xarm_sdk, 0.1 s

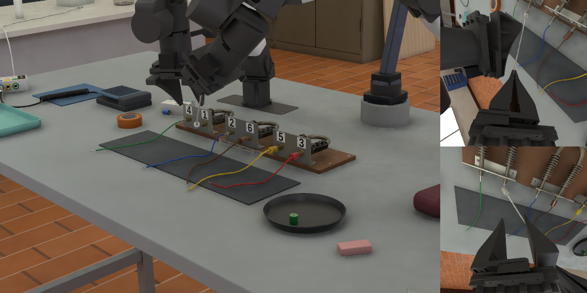R 362 -206 917, -5 2 -100, -40 92 4, 40. L 418 -114 967, 7 -71 -70, -15 69 -71, 1. Camera 1302 758 1293, -68 -65 -33, -68 73 -4
right.set_servo_cartesian([361.9, -205.9, 917.5, 177.9, -2.1, -156.4])
right.set_gripper_position(453)
left.set_servo_cartesian([418.3, -114.0, 966.7, -134.8, -3.4, -170.9])
left.set_gripper_position(14)

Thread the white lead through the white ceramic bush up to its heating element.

right.set_servo_cartesian([362.1, -205.7, 917.3, 177.9, -2.1, -156.4])
left.set_servo_cartesian([419.5, -112.7, 964.3, -135.5, -3.0, -170.3])
left.set_gripper_position(0)
